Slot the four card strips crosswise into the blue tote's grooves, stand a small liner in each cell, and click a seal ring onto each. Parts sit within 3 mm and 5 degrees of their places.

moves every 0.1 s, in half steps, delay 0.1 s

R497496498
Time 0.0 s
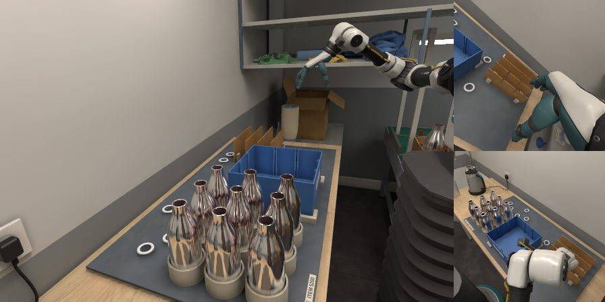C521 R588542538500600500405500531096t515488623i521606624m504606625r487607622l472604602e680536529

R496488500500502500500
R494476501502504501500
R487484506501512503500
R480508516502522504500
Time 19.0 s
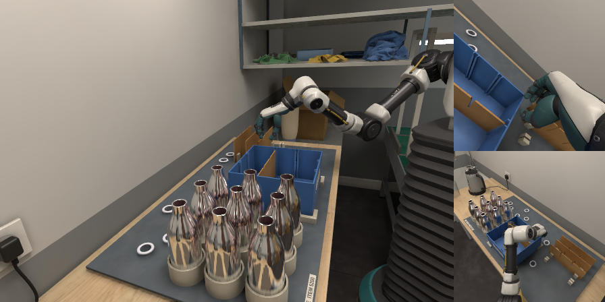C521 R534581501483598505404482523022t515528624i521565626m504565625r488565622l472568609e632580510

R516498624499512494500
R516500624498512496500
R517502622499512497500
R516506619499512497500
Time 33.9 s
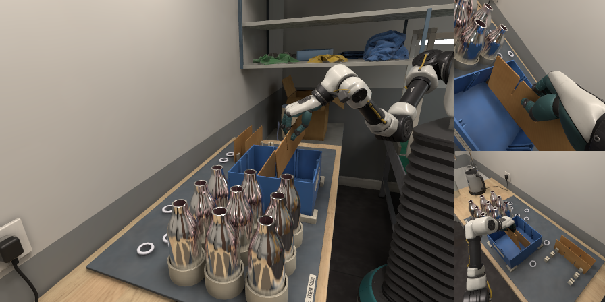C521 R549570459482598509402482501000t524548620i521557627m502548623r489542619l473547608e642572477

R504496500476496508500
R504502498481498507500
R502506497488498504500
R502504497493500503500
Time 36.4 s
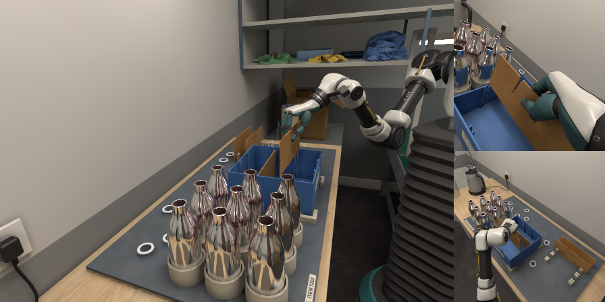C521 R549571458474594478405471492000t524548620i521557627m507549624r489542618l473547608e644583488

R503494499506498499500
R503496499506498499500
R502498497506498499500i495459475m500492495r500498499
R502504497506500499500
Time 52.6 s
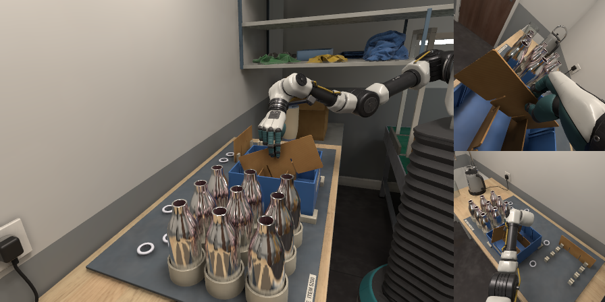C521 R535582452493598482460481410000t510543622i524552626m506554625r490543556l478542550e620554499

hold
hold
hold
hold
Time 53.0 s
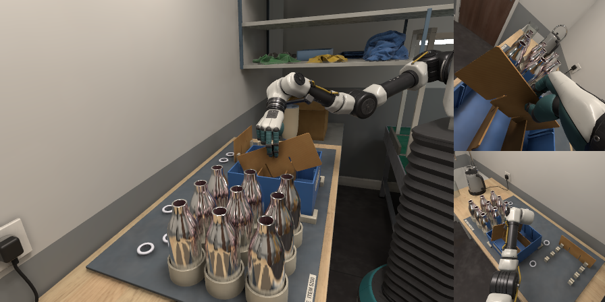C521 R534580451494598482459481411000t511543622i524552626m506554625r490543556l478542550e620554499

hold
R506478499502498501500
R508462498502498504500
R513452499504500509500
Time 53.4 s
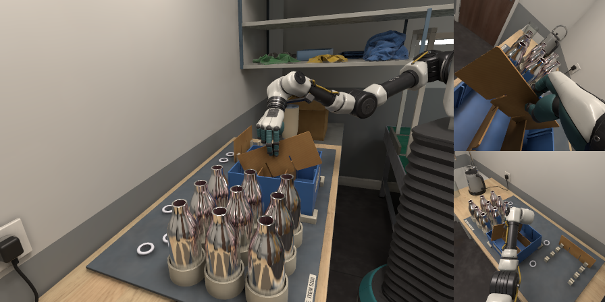C521 R534578451494598483460481410000t511543622i524552626m506554625r490543556l478542550e620554499

R517454499505500515500
R517462499507500519500
R514470497507500519500t515548462i492472483m497471478
R512478496507502519500
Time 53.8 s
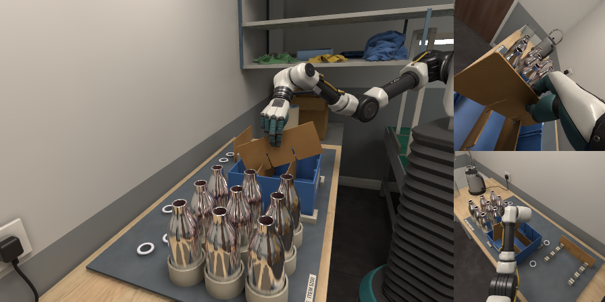C521 R536571452484598486461480410000t509543622i523550625m507554626r490543556l478542550e622558498

R511482498506502520500
R508484498506502520500
R506488502506502520500
R504492500507502519500
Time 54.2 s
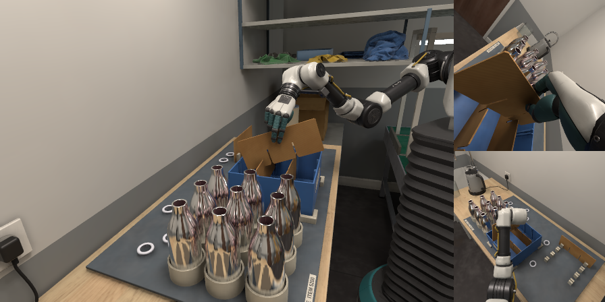C521 R536568451471595490462479410000t509543622i523550625m507554626r490543556l478542550e625563497

R502496501507502519500i492474484
R497498501507500519500
R496500502505500515500
R496500502504500509500
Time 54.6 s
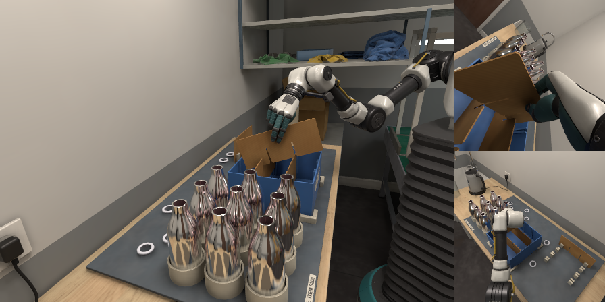C521 R536568452461592493464478409000t509543622i524549625m507554626r490543556l478542550e627567496

hold
R500500500503500502500i492475485m497470477
R500500500
hold
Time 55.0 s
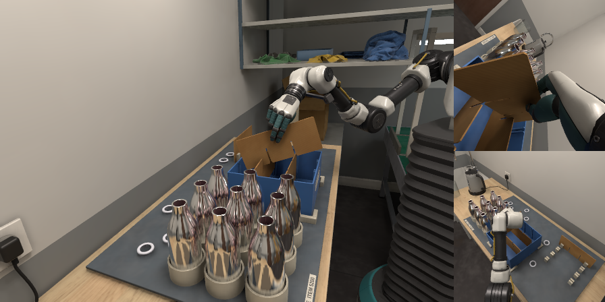C521 R535568452458591494464478409000t509543622i524549625m507555626r490543556l478542550e628568495

R501504503502502501500
R502512501
R502518501502504501500
R500518500499506502500t517548461m497470476
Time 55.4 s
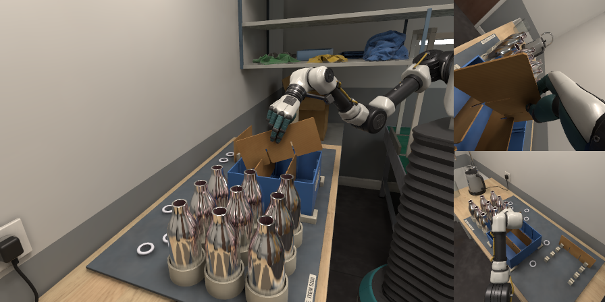C521 R536569452458591494463478410000t509543622i524549625m507555626r490543556l478542550e628568495

R500514500499508502500
R500510500499508502500
R501508498501508503500
R503504499501508503500
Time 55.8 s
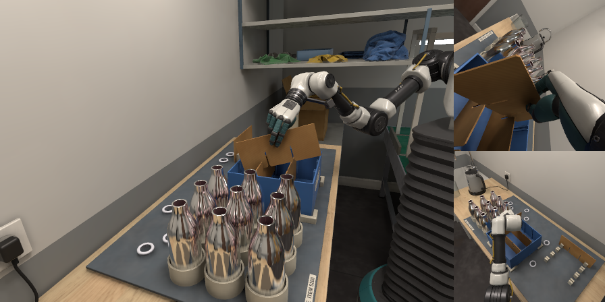C521 R535572452458591495459476412000t508543622i524549625m507555626r490543556l478542550e630570495

R503504499499508502500
R503502499499508502500i493476485m497469475
R503504499499508502500
R501502498499508502500
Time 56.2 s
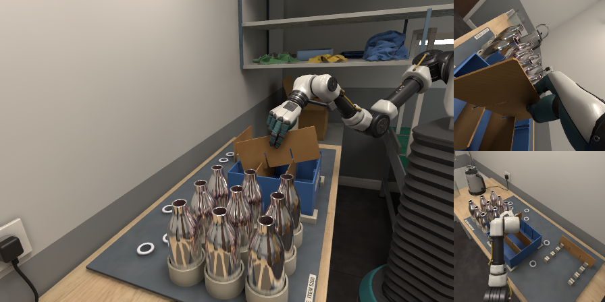C521 R535573452457590497455475414000t508543622i523548624m507555626r490543556l478542550e631572494

R504502498499508502500
R504500498499508502500t519548461i493477486
R504502498499508502500
R501500498499508502500
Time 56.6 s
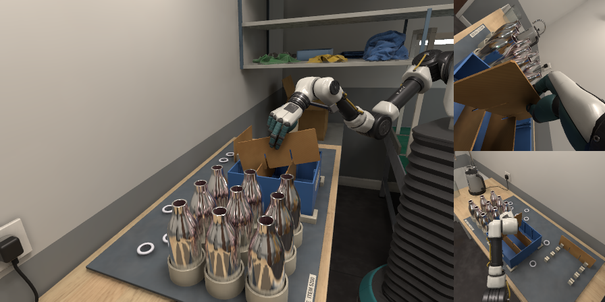C521 R535574451456590497450473417000t508543622i523548624m507555626r490543556l478542550e633574493

R501500498499508502500i493478487m497468474
R503500499499508502500
R504502498499508502500
R504502498499508502500
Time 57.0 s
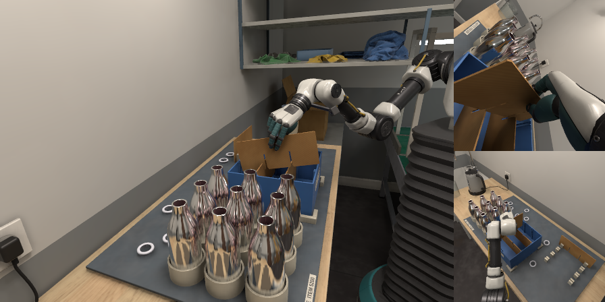C521 R535575451456590499446472420000t508544621i523548624m507555626r490543556l478542550e634575492

hold
R503498499500504500500
R503498499
hold
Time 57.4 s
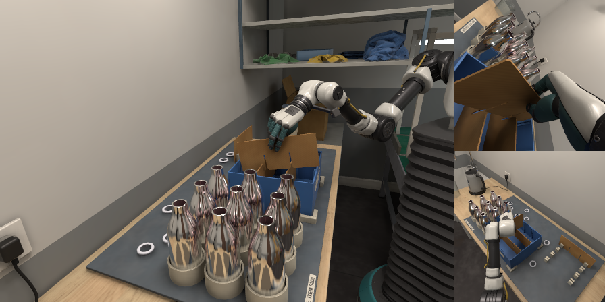C521 R535575451455589500443472423000t508544621i523548624m507555626r490543556l478542550e635575492

hold
Rt519548461m497467473
hold
R503496499499502502500
R503494499496504502500
R504494500496506502500
R504494500496506502500
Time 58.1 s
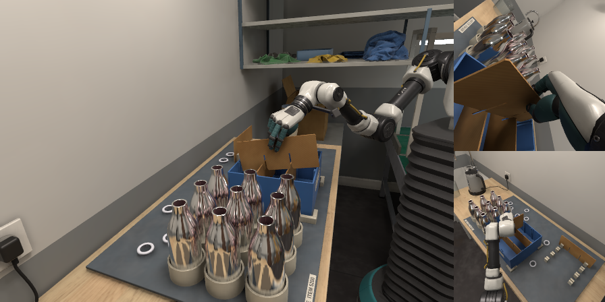C521 R535575451455589500442471424000t508544621i523548624m507555626r490543556l478542550e636576491

R504494500496506502500
R504494500496506502500
R504494500494508501500t520548460i493478487m497467472
R504496500493508503500
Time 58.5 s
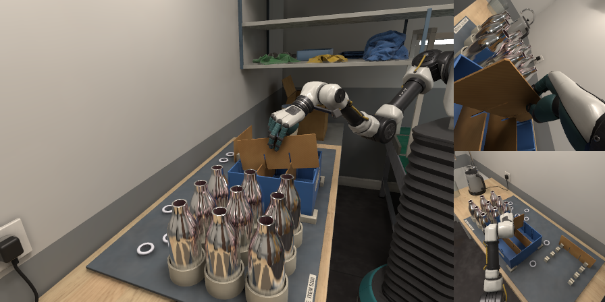C521 R535575451454589499440468427000t508544621i523548624m507555626r490543556l478542550e637577491

R504496500495506504500
R504496500496504502500
hold
R503496499500502500500
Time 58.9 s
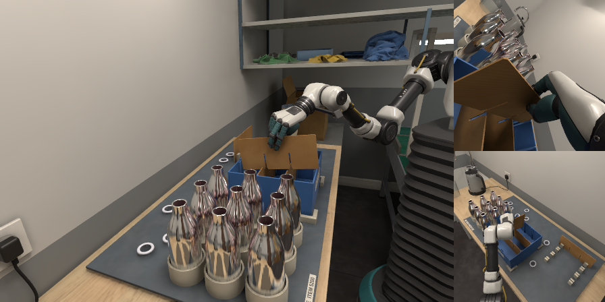C521 R535575452452588498437464431000t508544621i523549625m507556626r490543556l478542550e638579491

hold
hold
R506490499501500503500
R508482498501498506500
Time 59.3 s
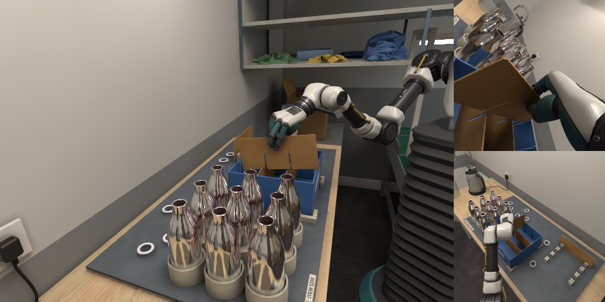C521 R535575452452588498437464431000t508544621i523549625m507556626r490543556l478542550e638579491

R508478498503498507500
R507478497503498507500t521548460i493478487m497466471
R507480497503498507500
R504482498502498508500
